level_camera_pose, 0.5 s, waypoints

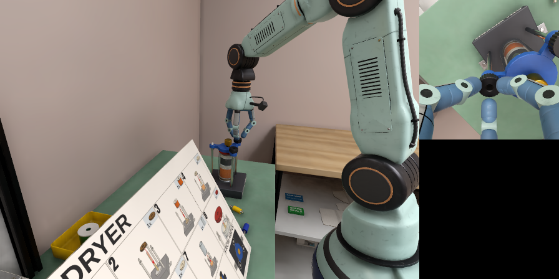R 104 266 777, 0 100 0, -98 0 -22, 19, tips 0 -18 146, 15 9 146, -15 9 146. Base. Camera 448, 1 35 94, 100 -3 0
R526566444500600500402500478019t500500500i500500500m500500500 B500500500

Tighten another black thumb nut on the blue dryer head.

R526568444500600500414500449021i501501500m499500500
